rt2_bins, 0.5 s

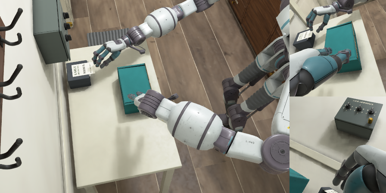R 869 -26 97, 67 48 -57, 50 28 82, 22, tips 21 36 154, 30 79 155, 6 79 154. L 641 328 163, -17 14 -98, -49 85 20, 57, tips 88 -108 106, 46 -178 119, 8 -194 121. Base. Camera 713 953 1331, -4 -53 -85, -100 6 1

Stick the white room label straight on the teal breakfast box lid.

0 134 119 123 130 108 124 208 128 128 128 128 128 128 128 128 128 130 135 132 134 131 118 132 128 128 128 128 128 128 128 128 128 128 128 128
